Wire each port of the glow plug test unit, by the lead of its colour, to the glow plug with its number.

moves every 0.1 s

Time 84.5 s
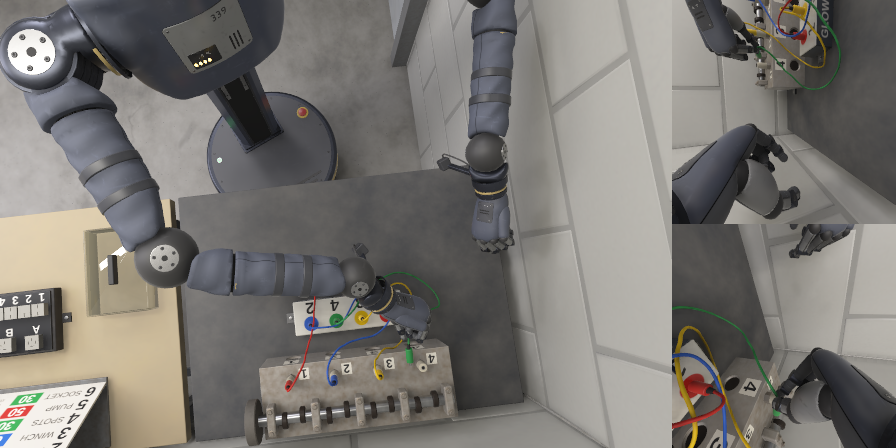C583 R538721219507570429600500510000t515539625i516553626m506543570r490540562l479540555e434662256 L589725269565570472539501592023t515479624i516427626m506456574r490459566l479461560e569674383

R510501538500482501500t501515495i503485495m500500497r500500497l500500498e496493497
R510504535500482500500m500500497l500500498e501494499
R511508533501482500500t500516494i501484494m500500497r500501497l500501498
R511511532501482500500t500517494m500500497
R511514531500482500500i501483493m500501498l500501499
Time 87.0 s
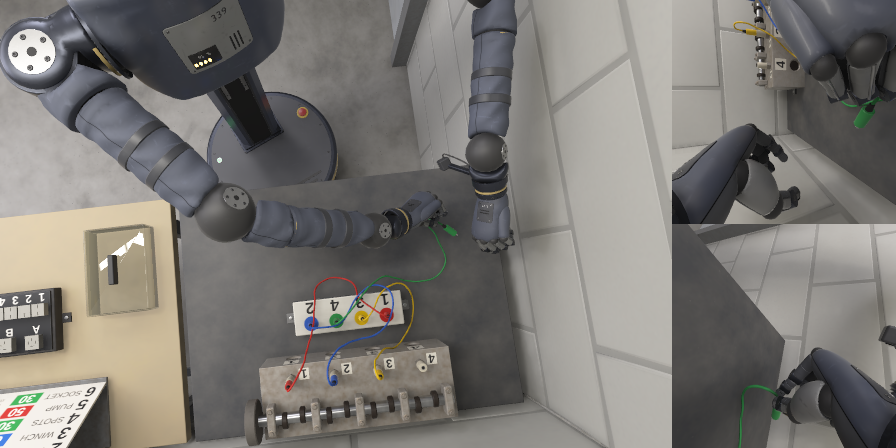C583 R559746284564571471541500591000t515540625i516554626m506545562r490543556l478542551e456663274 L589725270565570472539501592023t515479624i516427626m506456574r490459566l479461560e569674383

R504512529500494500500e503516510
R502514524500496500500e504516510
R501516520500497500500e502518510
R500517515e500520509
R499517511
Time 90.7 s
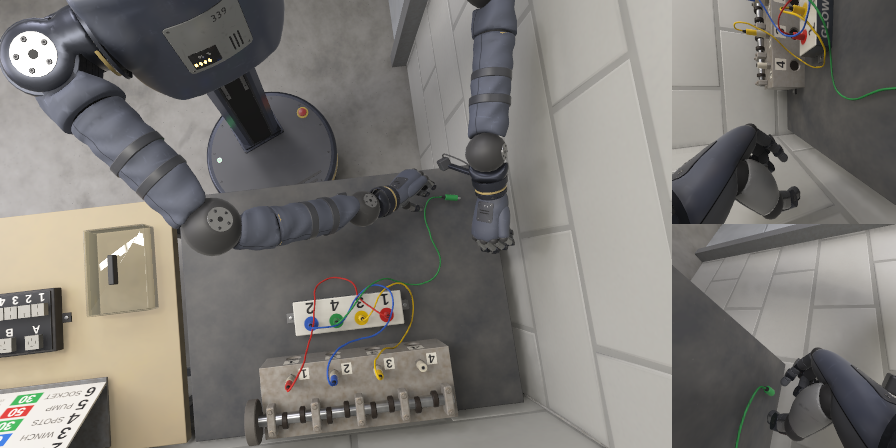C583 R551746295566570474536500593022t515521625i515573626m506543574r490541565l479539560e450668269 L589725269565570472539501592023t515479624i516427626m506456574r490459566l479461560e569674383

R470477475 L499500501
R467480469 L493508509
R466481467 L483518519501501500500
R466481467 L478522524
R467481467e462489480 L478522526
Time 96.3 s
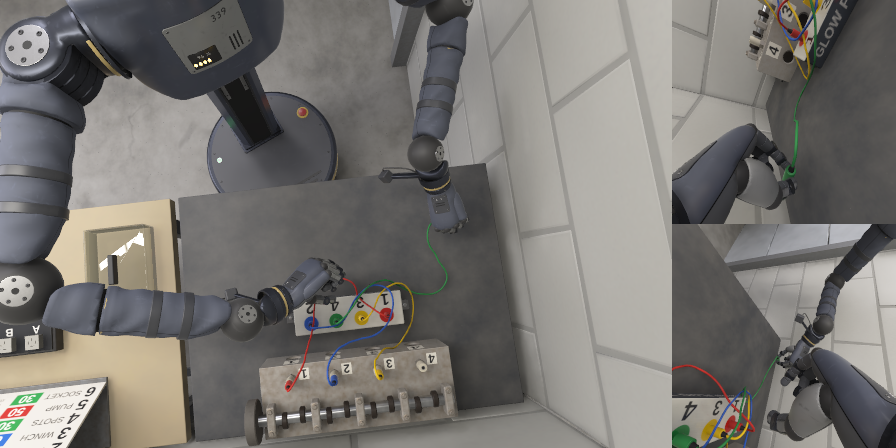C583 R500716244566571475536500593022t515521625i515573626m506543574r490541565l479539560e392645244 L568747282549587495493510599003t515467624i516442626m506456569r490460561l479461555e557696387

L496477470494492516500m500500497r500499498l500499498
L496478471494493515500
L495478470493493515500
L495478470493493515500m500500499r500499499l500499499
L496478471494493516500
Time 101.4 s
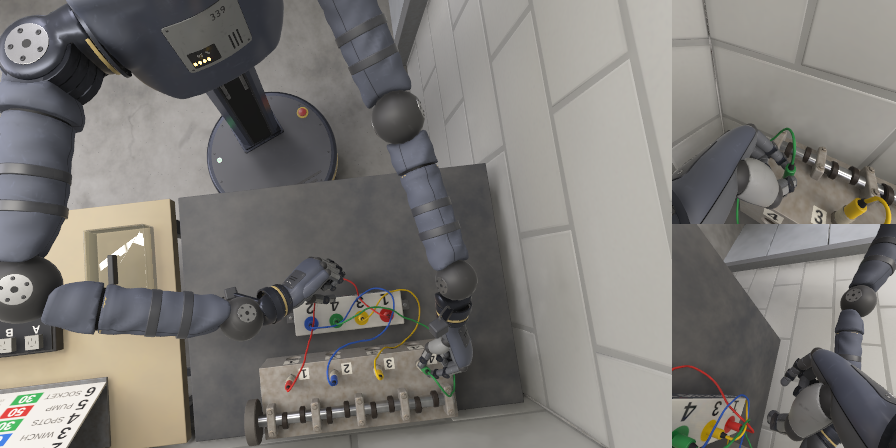C583 R499715244566570475536500593022t515521625i515573626m506543574r490541565l479539560e392645244 L547720202450569447427500568001t516465624i516442626m507455563r490457556l478458551e528681320

L499521502
hold
L499516502
hold
hold
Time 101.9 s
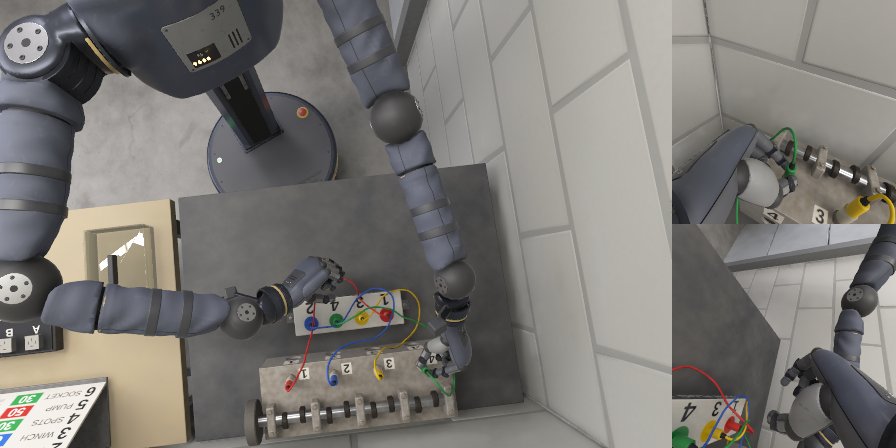C583 R499715244566570475536500593022t515521625i515573626m506543574r490541565l479539560e392645244 L547721202450569447427500568001t518465624i516442626m507455563r490457556l478458551e527681319

L499509501
L499502501
L499499500
L499498500
L499497501
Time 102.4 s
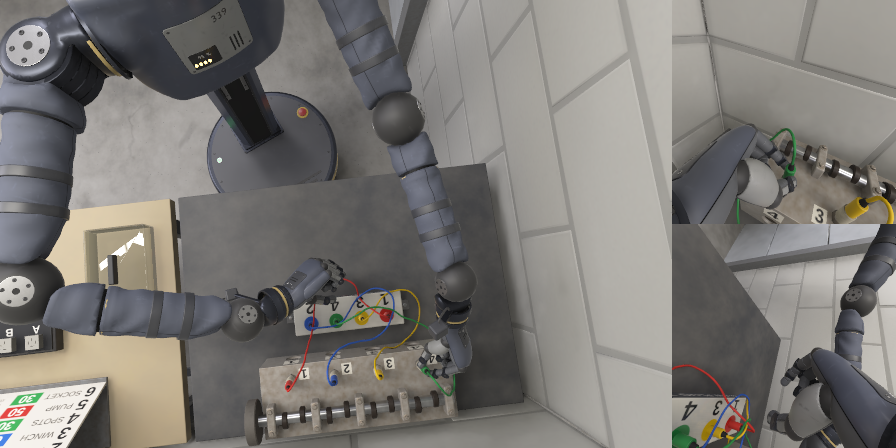C583 R500716244566571475536500593022t515521625i515573626m506543574r490541565l479539560e392645244 L547720202450570449427498569001t516465624i516442626m507455563r490457556l478458551e528681320

Lt502477491i505527488m500499499r500500499l500500499
Lt504476490i506528487
Lt504473488i506531484
Lt503478491i505525489
L500498500500502500500t501492498i502509497
L500498500499503500500t500501500i500499500
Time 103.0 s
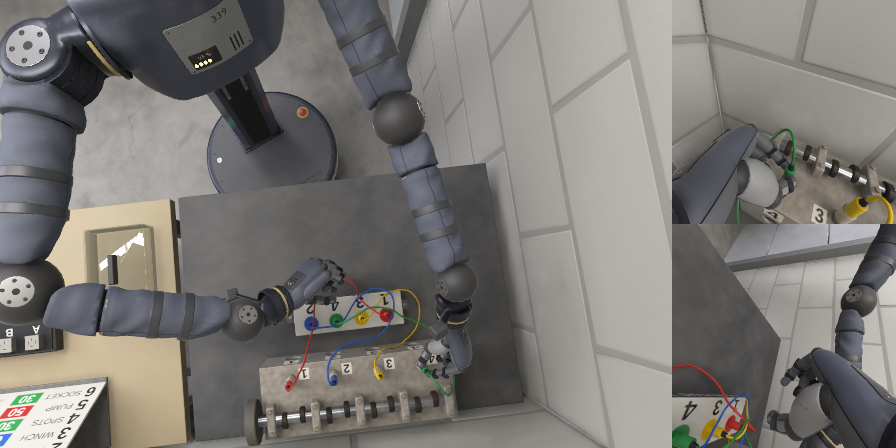C583 R500716243566571475536500593022t515521625i515573626m506543574r490541565l479539560e392645244 L547720202450570449428498569002t516465624i516442626m507454562r490457555l478458550e528680319

L499498500499503500500t500502500i500498500
L500497501500503500500t500503500i499497500
R500500500 L506492506t500504500i499497500
L512487511t500511500i499488499m500499503r500503503l500501501
L514483515i500488499m500501505r500502506l501502505e519510517
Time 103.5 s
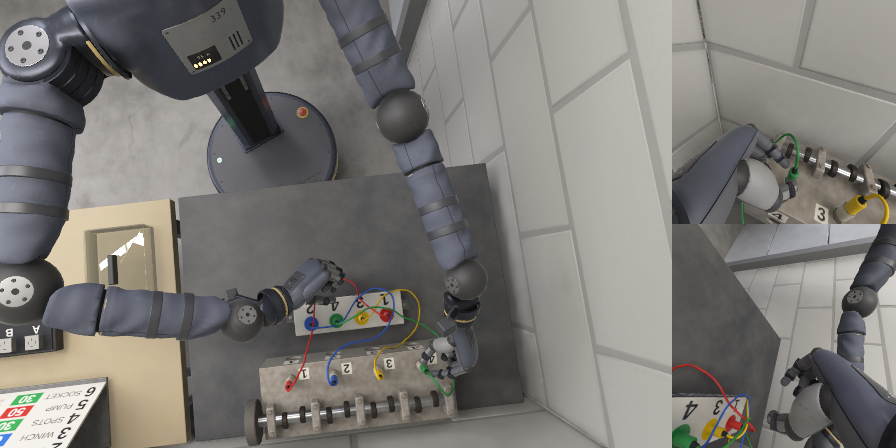C583 R500716243566571475536500593022t515521625i515573626m506543574r490541565l479539560e392645244 L549716204448570451431499572012t515472624i515435626m507454563r490458556l478458551e531681321

L514480518i500491499m500502508r500501504l501503505
L513478523i500497499m499500506r500500507l501501506
L512476527m499500505
L512475529500501500500i500501500m500501504r500501505
L511475530r500500502l500500502
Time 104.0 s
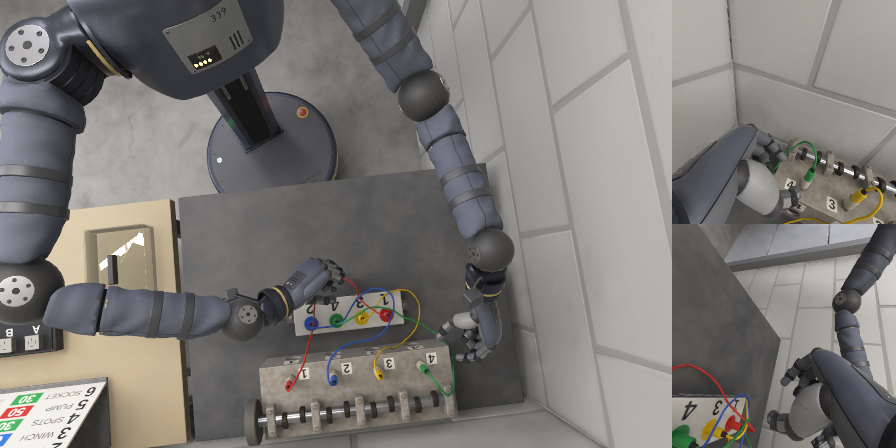C583 R500716243566571475536500593022t515521625i515573626m506543574r490541565l479539560e392645244 L556704217448570451431499572023t515479624i515426625m506456572r490460565l478460558e542687334

L511474531r500500501
L511477529m500500501
L507485517
hold
hold
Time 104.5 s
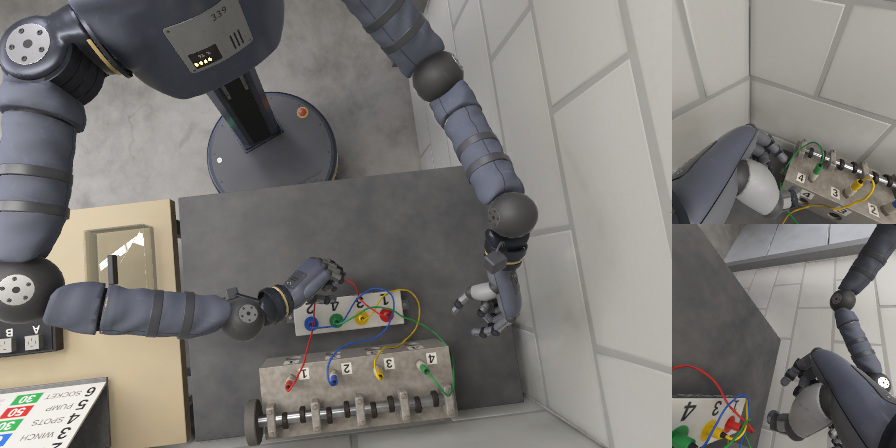C583 R500716244566571475536500593022t515521625i515573626m506543574r490541565l479539560e392645244 L560695229448570451431499572022t515479624i515427625m506457574r490460566l478461559e548689343

L499500499
hold
hold
hold
hold
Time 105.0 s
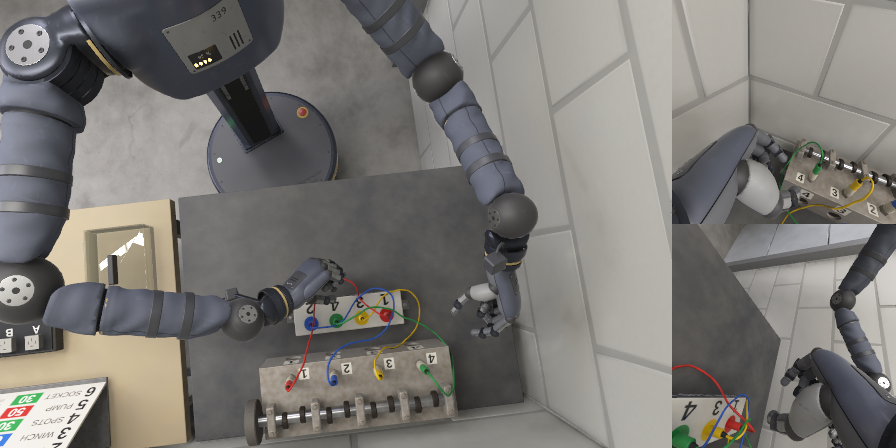C583 R500716244566571475536500593022t515521625i515573626m506543574r490541565l479539560e392645244 L560694229447570452431499573022t515479624i515427625m506457574r490460566l478461559e548689343

hold
hold
hold
hold
hold
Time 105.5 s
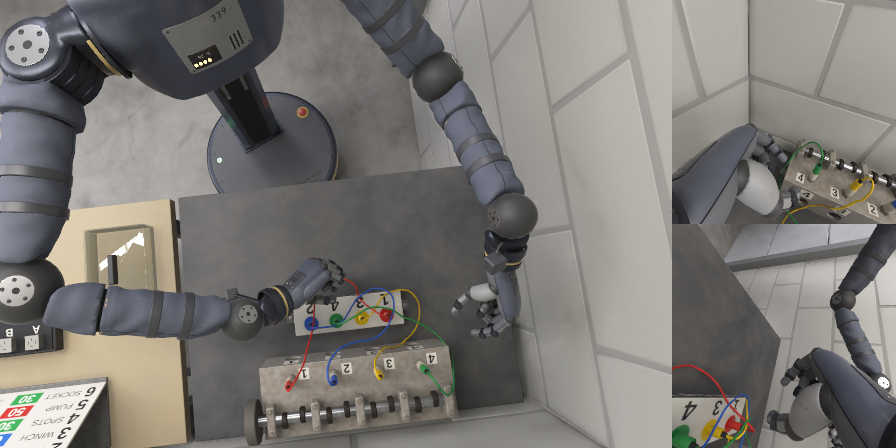C583 R500716244566571475536500593022t515521625i515573626m506543574r490541565l479539560e392645244 L560695229447570452431499573022t515479624i515427625m506457574r490460566l478461559e548689343

hold
L500500500
hold
hold
hold
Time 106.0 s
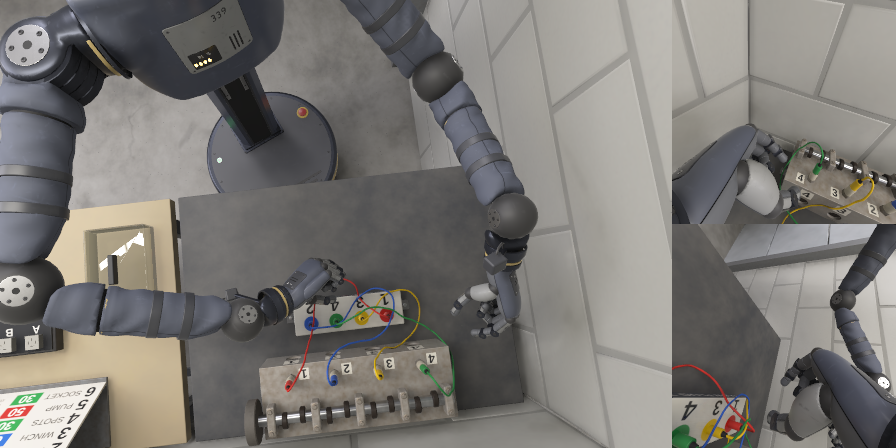C583 R500716243566571475536500593022t515521625i515573626m506543574r490541565l479539560e392645244 L560695228447570452431499573022t515479624i515427625m506457574r490460566l478461559e548689343

done
